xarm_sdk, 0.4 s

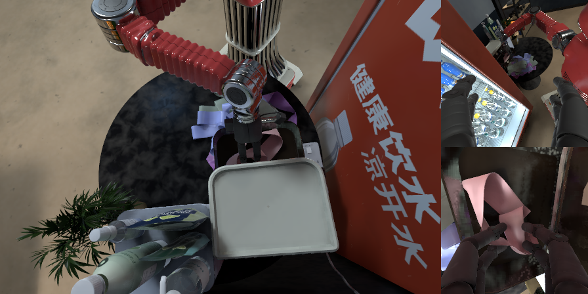R 450 -604 936, 23 -24 -94, 67 -67 33, 24, tips 19 -20 147, 18 20 147, -18 21 147, -18 -21 147. L 403 66 1338, -4 -82 -57, -89 29 -36, 126, tips 18 74 147, 18 -74 147, -18 -74 147, -18 74 147. Camera 548 -728 1557, -26 12 -96, 76 64 -12
right.set_servo_cartesian([450.5, -603.6, 935.7, 160.7, 0.1, 44.8])
right.set_gripper_position(160)
right.move_thumb(18.8, -19.8, 147.0)
right.move_index(18.4, 19.9, 146.8)
right.move_middle(-18.4, 21.1, 146.9)
right.move_ring(-18.4, -21.0, 146.7)
left.set_servo_cartesian([402.6, 66.4, 1338.3, -147.7, -47.6, -133.2])
left.set_gripper_position(850)
left.move_thumb(18.4, 74.0, 146.6)
left.move_index(18.4, -74.1, 146.5)
left.move_middle(-18.4, -74.1, 146.5)
left.move_ring(-18.4, 74.1, 146.5)

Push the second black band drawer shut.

right.set_servo_cartesian([450.2, -603.7, 944.4, 160.7, 0.1, 44.8])
right.set_gripper_position(164)
right.move_thumb(18.8, -20.0, 147.0)
right.move_index(18.4, 20.4, 146.8)
right.move_middle(-18.4, 20.7, 147.1)
right.move_ring(-18.4, -19.9, 146.7)
